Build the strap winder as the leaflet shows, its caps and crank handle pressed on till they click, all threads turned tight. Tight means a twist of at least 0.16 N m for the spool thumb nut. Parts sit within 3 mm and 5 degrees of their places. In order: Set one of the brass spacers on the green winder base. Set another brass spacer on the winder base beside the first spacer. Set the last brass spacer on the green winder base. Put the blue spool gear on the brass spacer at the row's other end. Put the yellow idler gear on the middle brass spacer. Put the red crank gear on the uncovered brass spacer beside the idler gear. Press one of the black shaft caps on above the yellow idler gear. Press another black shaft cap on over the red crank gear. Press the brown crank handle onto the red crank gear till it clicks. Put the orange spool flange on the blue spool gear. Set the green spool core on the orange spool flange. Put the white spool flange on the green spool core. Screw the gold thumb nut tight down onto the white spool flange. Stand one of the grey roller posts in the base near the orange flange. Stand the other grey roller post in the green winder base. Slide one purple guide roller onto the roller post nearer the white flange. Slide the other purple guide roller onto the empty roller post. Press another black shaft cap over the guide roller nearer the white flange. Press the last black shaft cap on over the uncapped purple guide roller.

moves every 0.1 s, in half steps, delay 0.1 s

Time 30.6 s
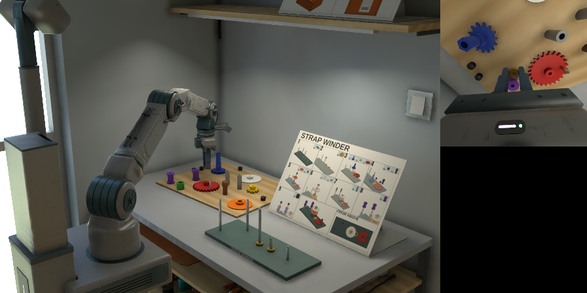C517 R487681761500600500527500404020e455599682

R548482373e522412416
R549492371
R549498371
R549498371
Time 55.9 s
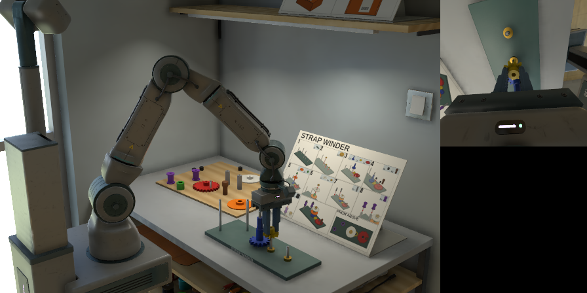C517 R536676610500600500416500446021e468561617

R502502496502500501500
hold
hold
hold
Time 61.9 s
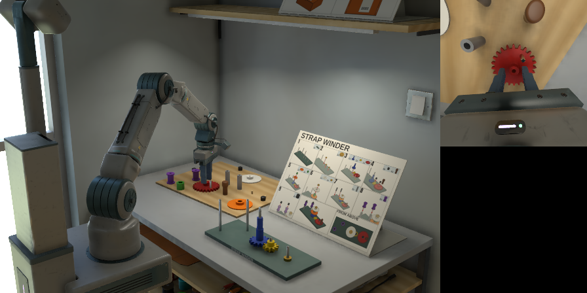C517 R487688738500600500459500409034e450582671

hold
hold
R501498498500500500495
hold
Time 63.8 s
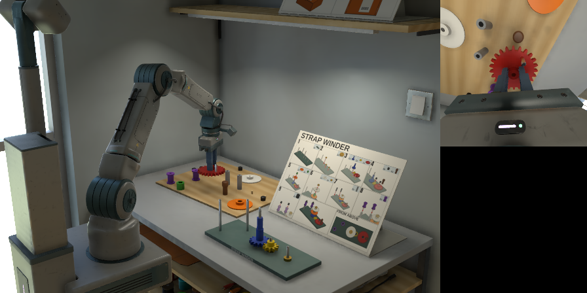C517 R494670728500600500460500409021e450574662

R578484393499496502500
R580498389
R578500388500498500500
R575500387500496500500
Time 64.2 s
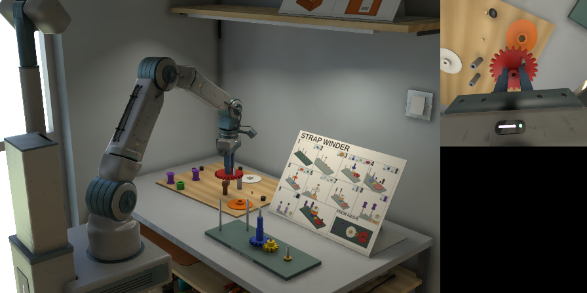C517 R510666705499600500462500408021e455567650

R575500387
R572502383498496499500
R569500384
R567500383500496500500
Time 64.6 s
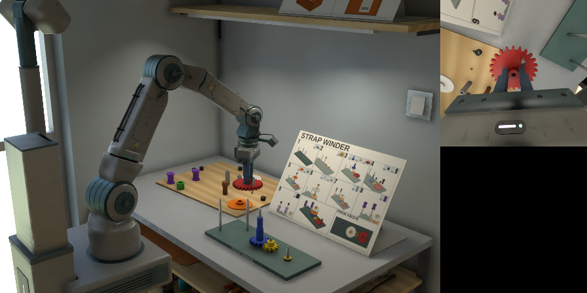C517 R525667680499600500464500407021e460564640

R566500381500496500500e530496452
R563502377500496500500
R557500377498496499500
R551500376
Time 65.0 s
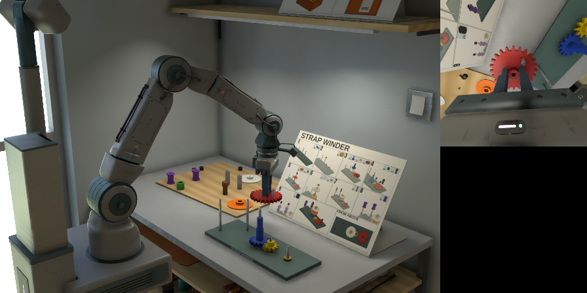C517 R538667655499600500467500406021e466563630

R547500374500498500500
R541502369
R533502368500498500500
R519500368
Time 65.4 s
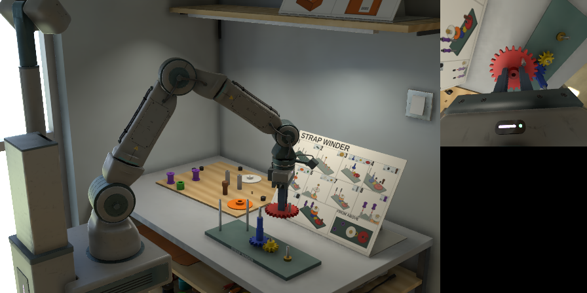C517 R547667628499600500469500405021e471564621

R508502368498498499500
R496514380
R489528401500498500500
R490540439
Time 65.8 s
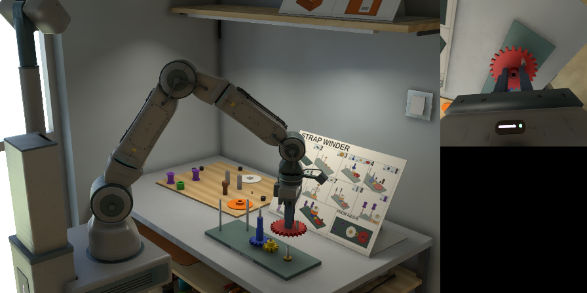C517 R548669601500600500470500405021e473564612

R495542472
R499528493
hold
hold
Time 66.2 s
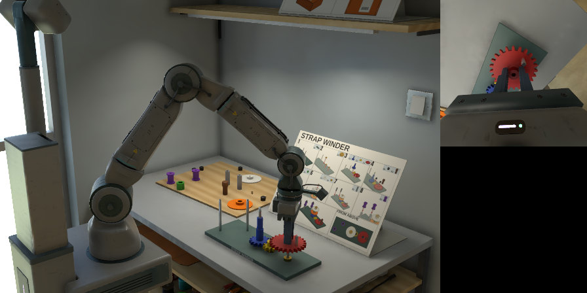C517 R547676595499600500470500405021e476566609

hold
R500500504
R502504505499500497500
R501510503
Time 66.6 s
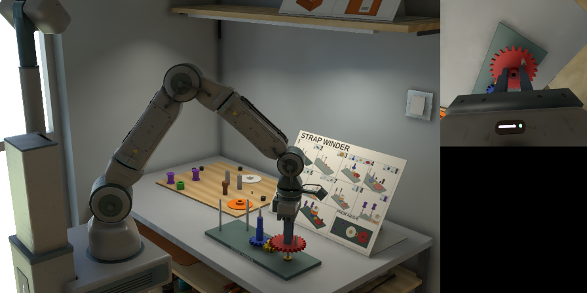C517 R547676596500600500470500405021e476566609

R500516500
R500526500
R499536502
R499538502
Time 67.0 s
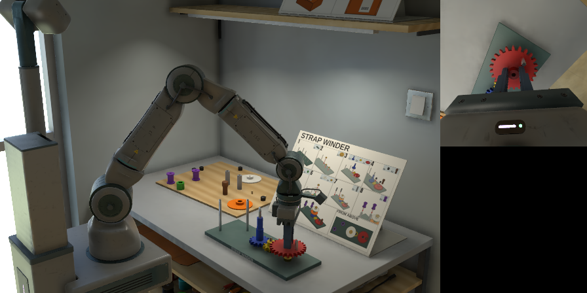C517 R547681596501600499470500405021e478567609

R499532502
R499518502
hold
hold
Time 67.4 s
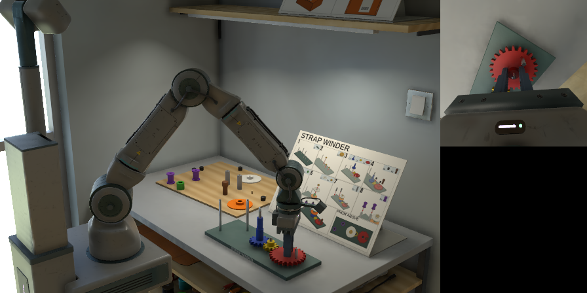C517 R547686596501600499470500405021e481569609

R499500502500500500510
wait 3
R501500498
hold
hold
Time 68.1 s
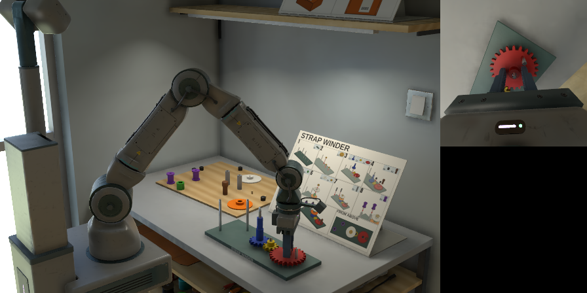C517 R547686596501600499470500405031e481569609

hold
R500478500
R499456502
R495440515
R492438538500498500500
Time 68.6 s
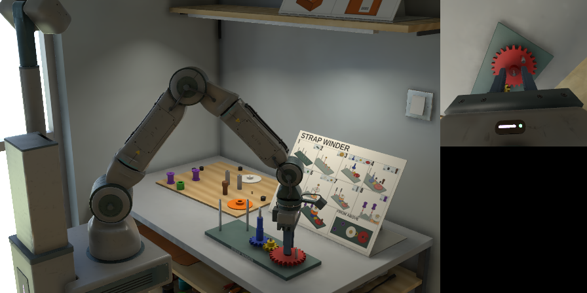C517 R547682596501600499470500405031e479567609

R488452576500496500500
R483470611499492497500
R482488630498472490500
R482496634498454484500
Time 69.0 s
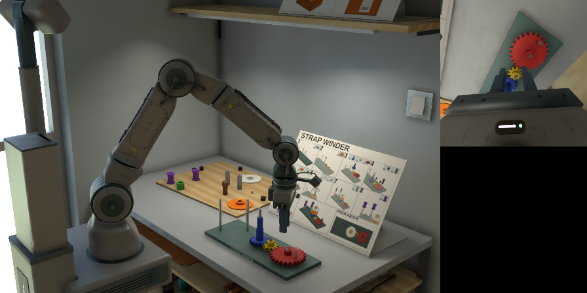C517 R545672611502600499473500404031e471563614

R483502632499454482500
R484506635500462485500
R480508638500468489500
R480506638502470490500
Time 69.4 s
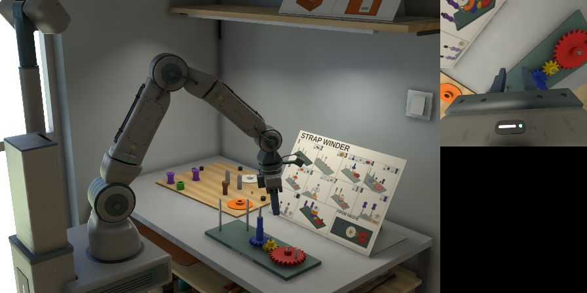C517 R541672639513599500503500400031e465561622

R481506636503470488500
R481508636503470488500
R480508638505470489500
R480506638504470491500
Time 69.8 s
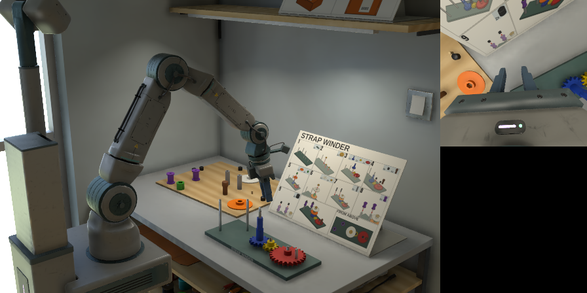C517 R538673664520598504522500403031e464563632

R481506636504470491500
R480506638505470489500
R480506638507470490500
R478506639509470491500
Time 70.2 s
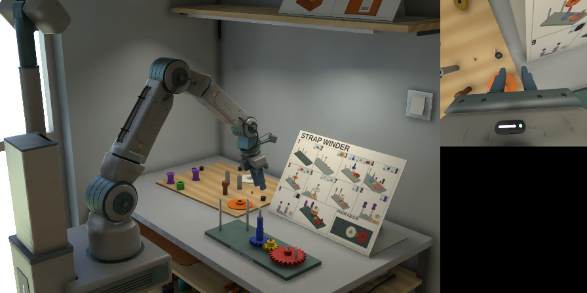C517 R534675697525596513546500411031e464568643

R480506638509470491500
R479506640507470490500
R478506639509470491500
R478506639508468492500
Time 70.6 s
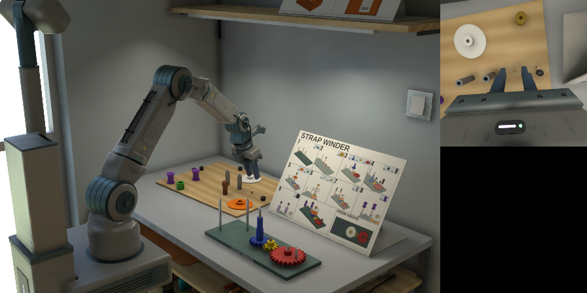C517 R530676727528593523564500423031e465576655

R478506637510468491500
R478506637512464492500
R478506633515458491500
R480506624515456491500
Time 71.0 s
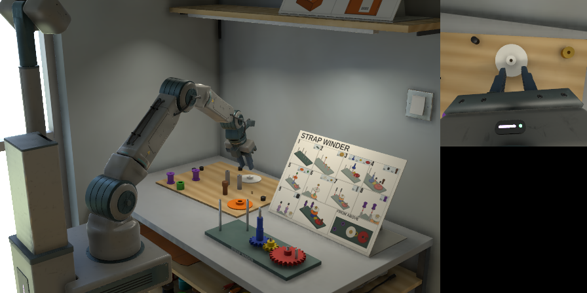C517 R525678756526590535580500441031e468588667

R483510611511470494500
R486514599
R488518576
R491520551
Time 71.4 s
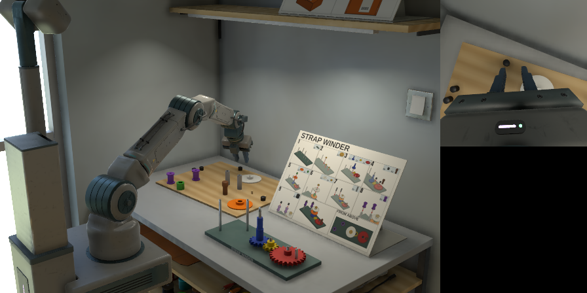C517 R522680780521586547591500459031e472605677

R498512523
hold
hold
hold
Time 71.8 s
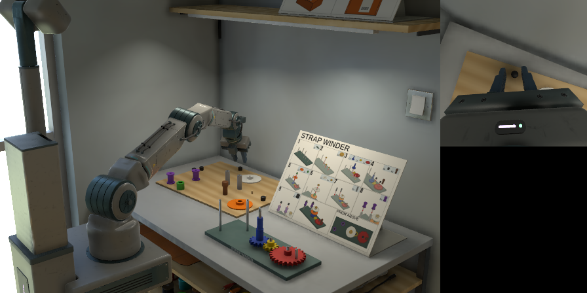C517 R521683787521586547591500459031e471614682

hold
R500514500
R500530500
R500538500
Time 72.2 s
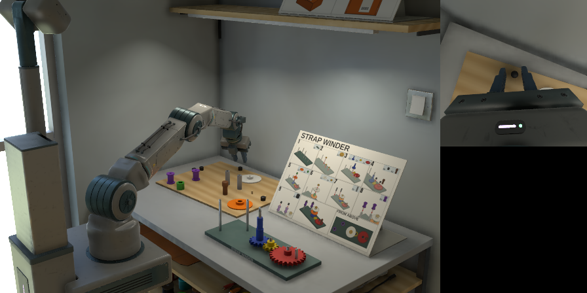C517 R521684787521586547591500459031e471615682

R502534501
R500520500
hold
hold
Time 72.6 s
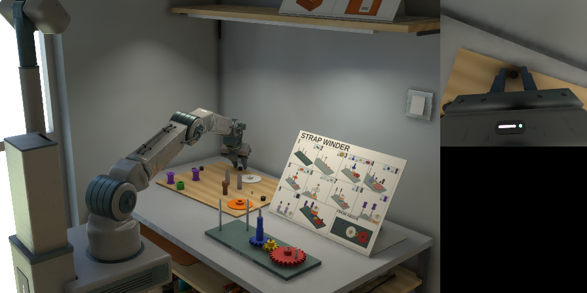C517 R521691787521586547591500459031e471618683

R500498500500500500469
hold
hold
hold
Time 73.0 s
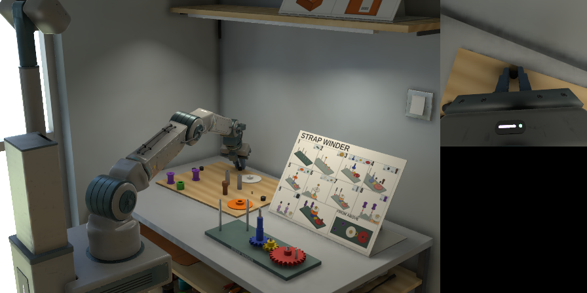C517 R521690787521586547591500459017e471618683

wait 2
R501478492
R504458480
R512444444
R519450408
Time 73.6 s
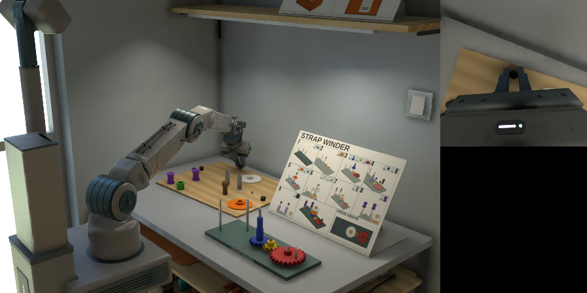C517 R521686785521586547591500459017e471613681

R525458380500498500500
R526472369
R525482365499496502500
R525486365
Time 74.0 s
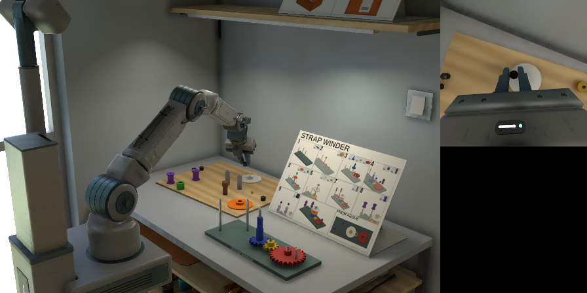C517 R525678766521585548591500459017e475591664

R526486363
R525488365498498499500
R523488364
R523488364499498502500
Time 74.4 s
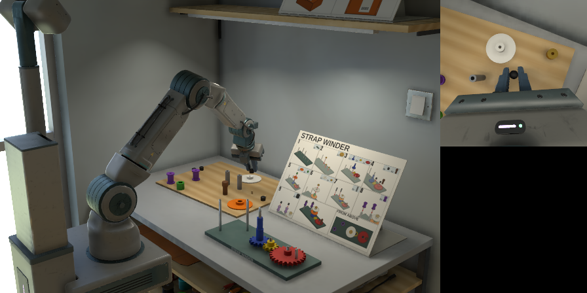C517 R530674734520585548592500461017e478577643

R523486364499498502500
R523486364
R521486365500496500500
R519486364e498484385
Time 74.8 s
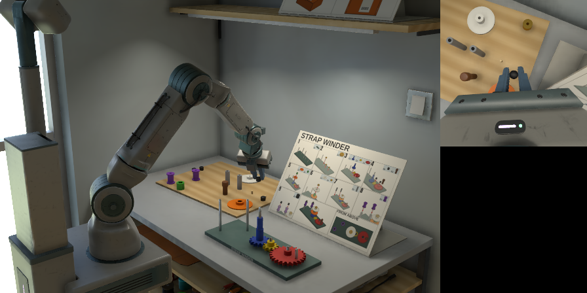C517 R535672705520586548592500462017e479569621

R518486361499498502500e491488389
R517486363499498502500e482490393
R515486362e475492399
R514488362e469494403
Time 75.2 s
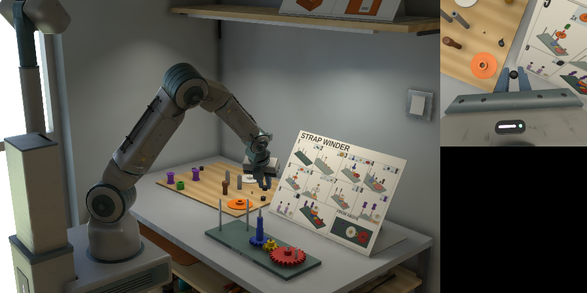C517 R538668677519586548593500464017e477566598

R512488361e465498408
R509486362
R503486361498498499500
R498486361
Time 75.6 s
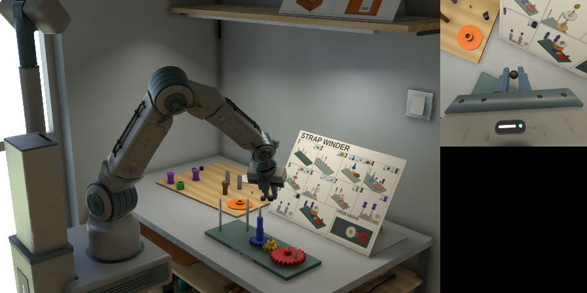C517 R540665648518585549593500464017e469565578

R493488363499498502500
R489496372
R489528401
R491562437
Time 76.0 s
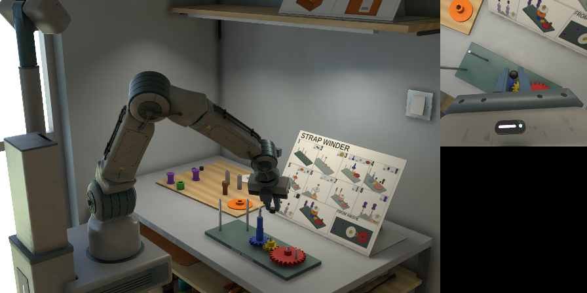C517 R539663622518586548594500466017e458566564

R496570470
R499556488
R498530499
hold
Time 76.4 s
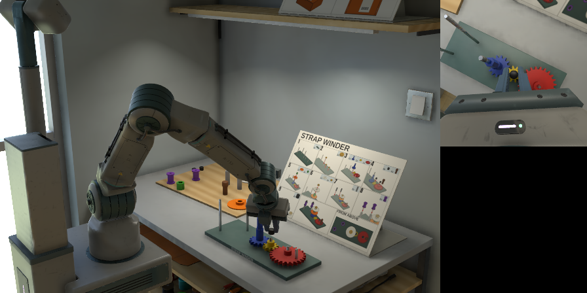C517 R537675610517586549594500466017e461572556

R500500500
hold
R500500500
R499500502
R498502504
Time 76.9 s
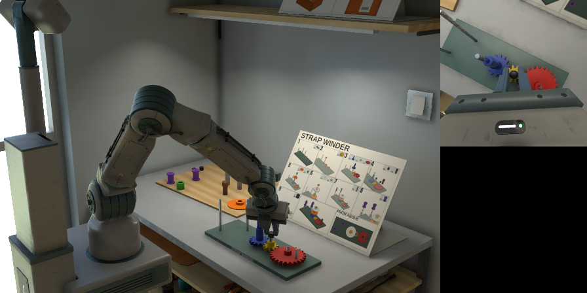C517 R537677610517586548594500465017e462572556

R500510504
R499518502
R500522500
R501524503
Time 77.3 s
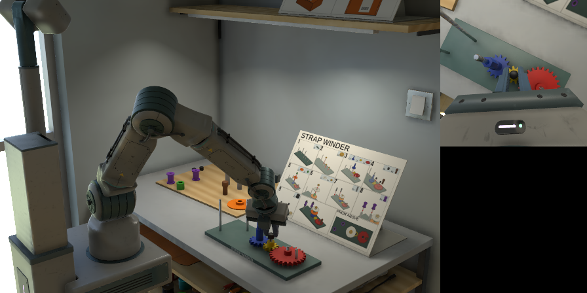C517 R537679611518586548594500465017e463573556

R500524504
R501530507
R501530507
hold
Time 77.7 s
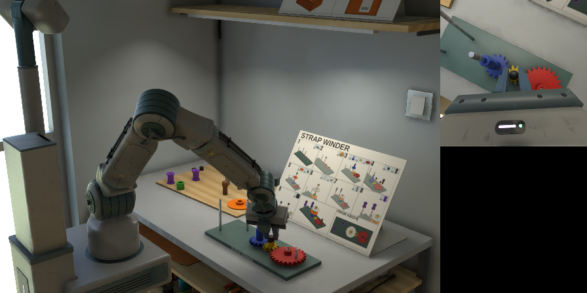C517 R537681611518586548594499465018e465574555

hold
hold
R499508502
R498498499
R499496497
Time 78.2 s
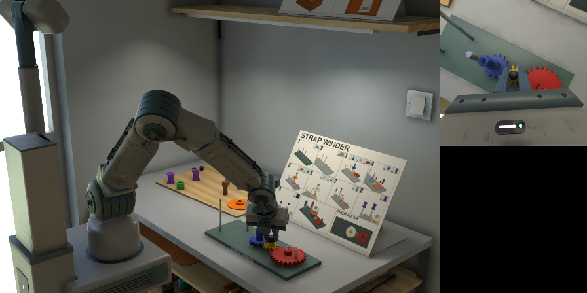C517 R537682611518586548594500465017e465575555

R498496499
R498496499
hold
R498496499500500500510
hold
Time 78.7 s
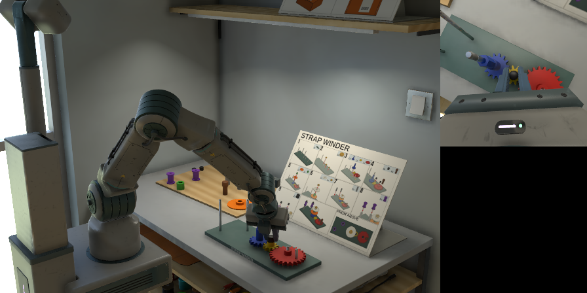C517 R537682611518586548594500466017e465574555

hold
hold
hold
hold
R500480500
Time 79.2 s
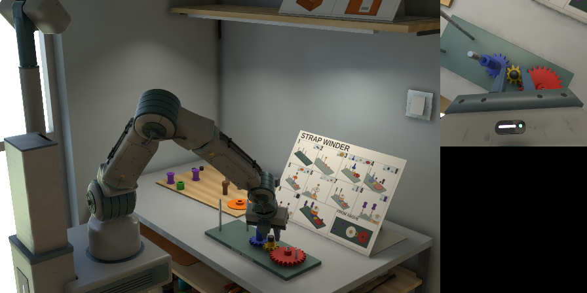C517 R536681611518586548594500465027e465574555

R502458505500500500503
R511438525
R520436553497500501500
R535458588
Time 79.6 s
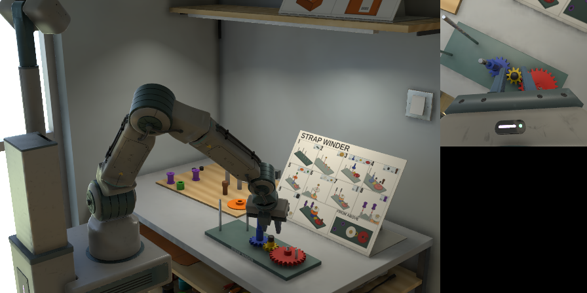C517 R537673613518586548594500465030e462571558

R541484615497500501500
R535500627
R522500632498502499500
R504498633497502501500
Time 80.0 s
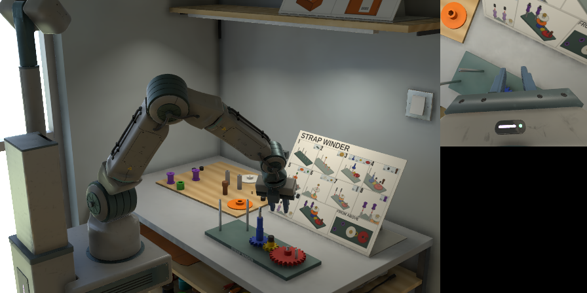C517 R544668631517587547594501465030e471568572

R493498633497502501500
R483500631
R474500631498500499500
R465500629498500499500
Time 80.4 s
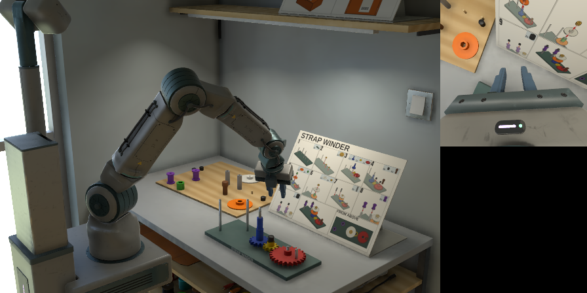C517 R545668663517588545593501464030e478568591

R460498629497502501500
R454498624496502500500
R451498625496502500500
R445500622495502502500
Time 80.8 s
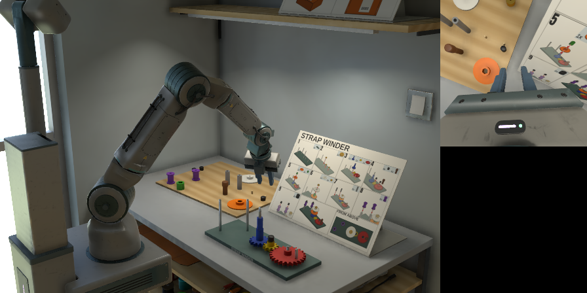C517 R537668690516589543593500464030e478567610

R442500621495502502500
R438500619
R436500618497502501500
R435500616497502503500
